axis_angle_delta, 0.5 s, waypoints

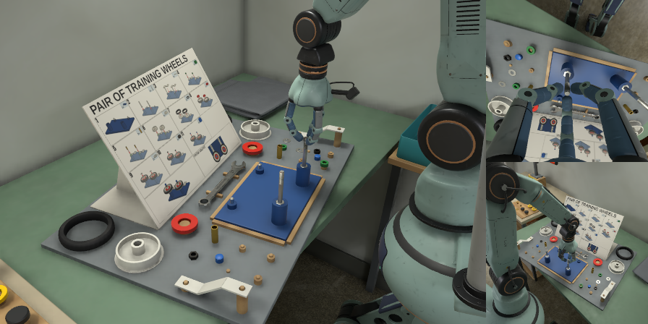R 270 -83 157, 0 0 -100, 29 96 0, 14, tips 0 -15 147, 13 8 147, -13 8 147. Base. Camera 35 789 644, 35 -77 -53, -91 -42 0

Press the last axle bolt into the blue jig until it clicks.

position: 0.0 0.0 -0.6; gripper: 0.6; thumb: 0.0 0.5 0.0; index: -0.4 -0.2 0.0; middle: 0.4 -0.3 0.0
base: 0.0 0.0 0.0
